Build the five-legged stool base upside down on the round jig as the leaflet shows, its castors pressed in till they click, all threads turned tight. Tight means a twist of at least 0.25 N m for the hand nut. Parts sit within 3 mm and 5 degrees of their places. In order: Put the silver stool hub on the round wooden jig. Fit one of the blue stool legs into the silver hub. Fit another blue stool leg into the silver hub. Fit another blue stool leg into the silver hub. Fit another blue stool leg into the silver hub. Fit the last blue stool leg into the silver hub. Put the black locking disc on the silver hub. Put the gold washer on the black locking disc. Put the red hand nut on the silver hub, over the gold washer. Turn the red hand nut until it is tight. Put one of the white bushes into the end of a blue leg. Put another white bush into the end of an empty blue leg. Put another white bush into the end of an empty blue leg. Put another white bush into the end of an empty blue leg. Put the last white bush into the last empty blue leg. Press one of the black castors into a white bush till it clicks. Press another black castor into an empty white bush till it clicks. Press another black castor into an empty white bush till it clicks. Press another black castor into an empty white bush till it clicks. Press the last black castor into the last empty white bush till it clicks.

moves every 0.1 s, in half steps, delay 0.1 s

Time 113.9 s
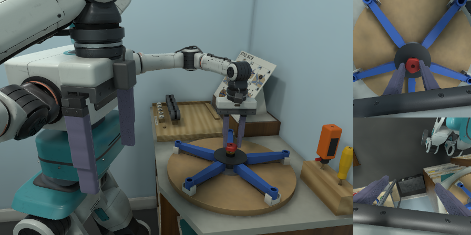C523 R471559342500600500521500598128e416526304 L546615458499600498400499501039e511550526

L498506499
L497508498
L497508498502502501500
L497510498
L498510499502502501500
L501510498
hold
L502508497
L504508498
L506508497
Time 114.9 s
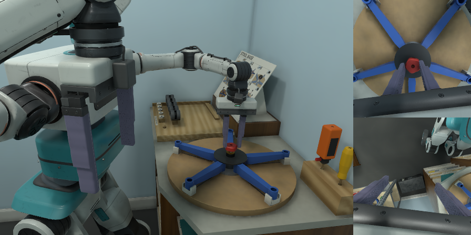C523 R470559342500600500521500598128e416526304 L546615458499600499400499501039e512550526

L510508494
hold
L511508493
L508506493
L506504497
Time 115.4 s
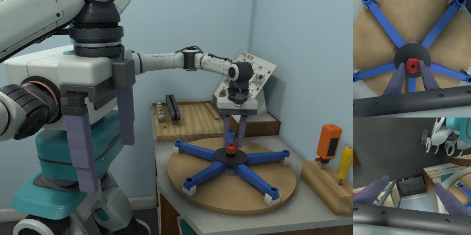C523 R470559342500600500521500598128e416526304 L546615458498600499400498502039e512550525

L503500499
L500502500
L497504501500502500500
hold
L497506501
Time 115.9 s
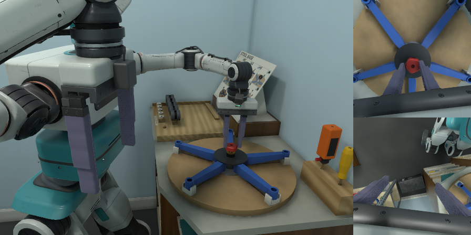C523 R471559342500600500522500598128e416526304 L546615458499600499400499502039e512550525

L497508501
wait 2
L499510502
L498510499
L497510498
L495508497
hold
L494508494
L491508492
L488508493
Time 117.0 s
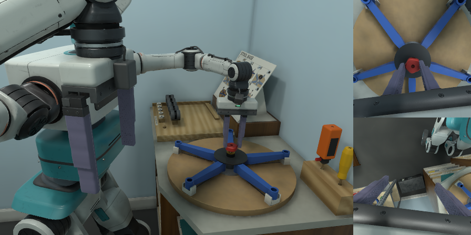C523 R471559342500600500521500598128e416526304 L546615458499600499400499502039e512550525

hold
L487510495
hold
L490508497
L492508498499502502500
L496508500
L500510500
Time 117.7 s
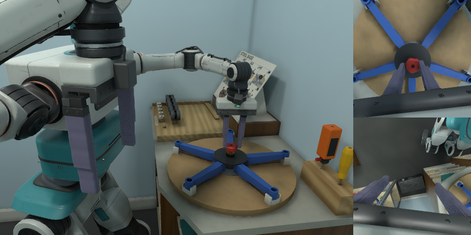C523 R471559342500600500522500598128e416526304 L546615458500600499400500502039e512550525

L502510501499502502500
L502508501
hold
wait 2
L503508502500504500500
L502510501
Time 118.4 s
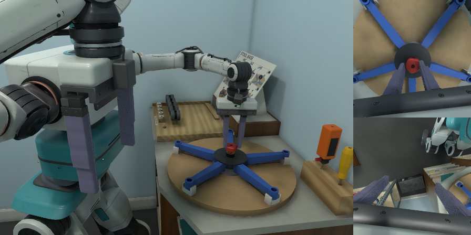C523 R470559342500600500521500598128e416526304 L546615458499600499400499504039e512550525

L503508502500498500500
L502508504500494500500
L503508502500494500500
L503508502500498500500
L503510502500504500500
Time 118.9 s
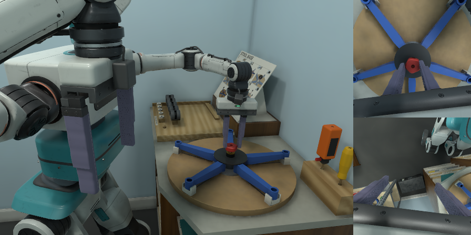C523 R470559342500600500521500598128e416526304 L546615458499600499400499502039e512550525

L505508503500506500500
hold
L503508502500496500500
L505508503500492500500
L506508501500496500500
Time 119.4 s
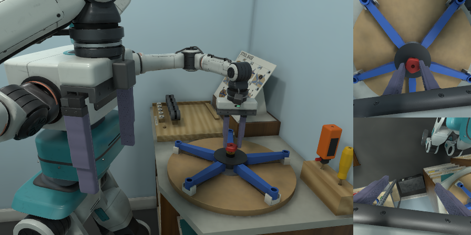C523 R470559342500600500521500598128e416526304 L546615458499600499400499503039e512550525

L506508501500504500500
L504508500500508500500
hold
L504508500500496500500
L503508502500492500500
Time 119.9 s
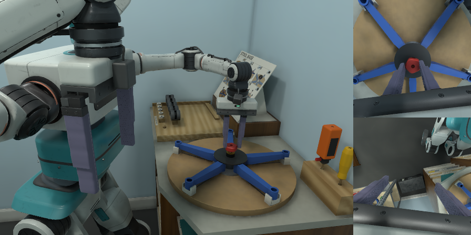C523 R470559342500600500521500598128e416526304 L546615458499600499400499505039e512550525

hold
L504508500500500500500
hold
hold
L502502501
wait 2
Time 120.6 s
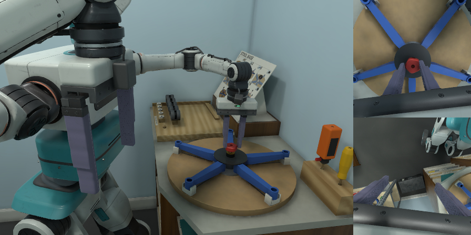C523 R471559342500600500521500598128e416526304 L546615458499600499400499502039e512550525

hold
L500500500
hold
hold
hold
L500500500500500500517
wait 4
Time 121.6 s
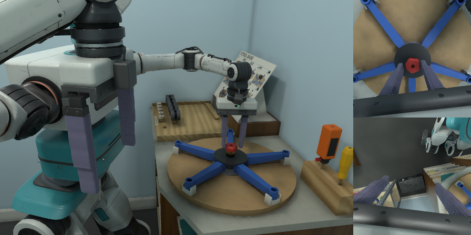C523 R471559342500600500521500598128e416526304 L546615458499600499400499502056e512550525

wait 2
L502508501
L503516499500502500500
L501518498
L500514500501500498500
hold
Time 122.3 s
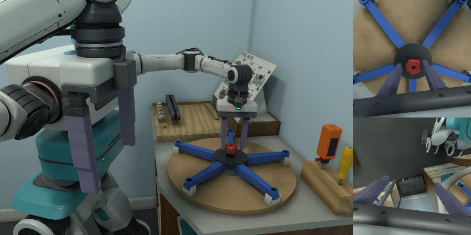C523 R471559342500600500521500598128e416526304 L546617458499600499400499503056e512552525

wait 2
L500500500500500500460
L500500500500500500460
L500500500500500500460
hold
L500500500500500500460
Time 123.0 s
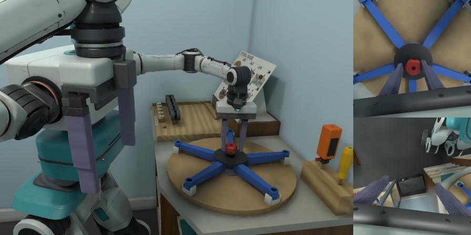C523 R471559342500600500521500598128e416526304 L546618458500600500400500503040e512552525

hold
L500500500500518500500
L498500499500562500500
L498502499500596500500
L498502499500608500500e501496498
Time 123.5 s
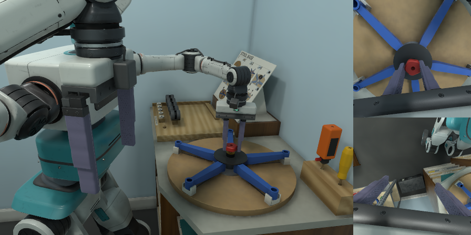C523 R471559342500600500521500598128e416526304 L546618458500600500403500525039e512552525

L498502499500610500500
L498502499500612500500
L498502499500612500500
L498502499500612500500e501498498
L498502499500612500500
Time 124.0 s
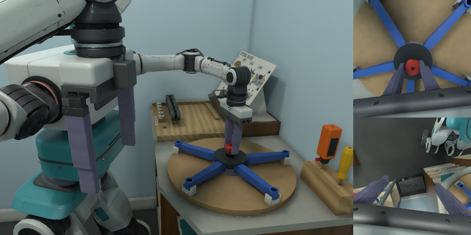C523 R471559342500600500521500598128e416526304 L546618458500600500474500597039e512552525

L498502499500610500500
L498502499500610500500e500498500
L498502499500612500500
L498502499500612500500
L498502499500612500500e500494504
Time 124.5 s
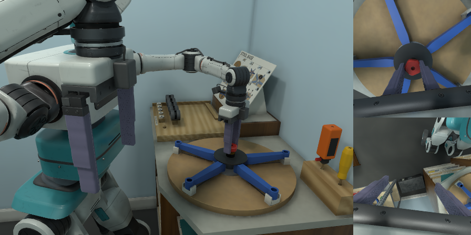C523 R471559342500600500521500598128e416526304 L545618458500600500572500569039e512552525

L498502499500612500500
L500502500500610500500
L500502500500610500500
L500502500500612500500
L500502500500612500500e499496502
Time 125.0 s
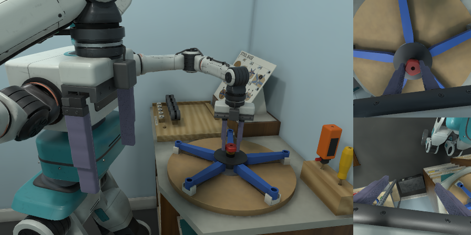C523 R471559342500600500521500598128e416526304 L545618458500600500595500470039e512552525

L500502500500612500500
L500502500500612500500
L500502500500610500500
L501502498500610500500e501498498
L499502497500612500500
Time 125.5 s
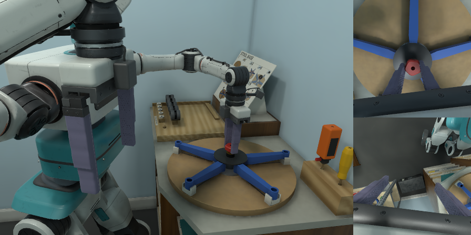C523 R471559342500600500521500598128e416526304 L546619459500600500520500402039e512552526

L499502497500612500500
L499502497500612500500e502498497
L498500499500594500500
L498500499500550500500
hold
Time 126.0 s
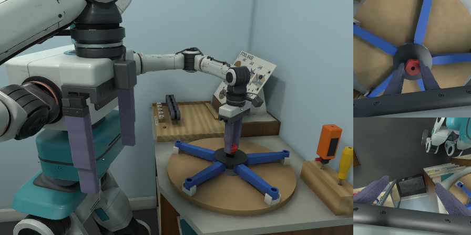C523 R471559342500600500522500598128e416526304 L546619458500600500427500432039e512551526

hold
L498500499500500500517
hold
hold
hold
hold
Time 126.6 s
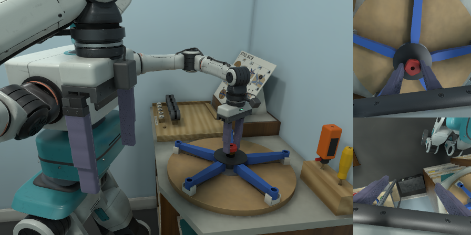C523 R471559342500600500521500598128e416526304 L546619458500600500422500437055e512551526

hold
L502500501500496500500
L500500500500460500500
L500500500500414500500
L500500500500392500500e501498498
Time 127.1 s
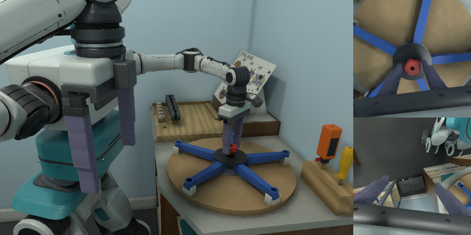C523 R471559342500600500521500598128e416526304 L546619458500600500438500421056e512551526

L500500500500388500500
L498500499500388500500
L498500499500388500500e501500498
L500500500500388500500
L500500500500386500500e501498498
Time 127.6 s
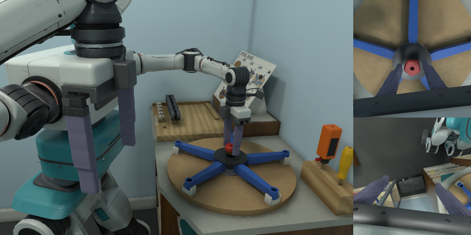C523 R471559342500600500522500598128e416526304 L546619458500600500540500408056e512552525

L499500502500386500500
L498498499500388500500
L498500499500388500500e502496497
L500500500500388500500
L500500500500388500500
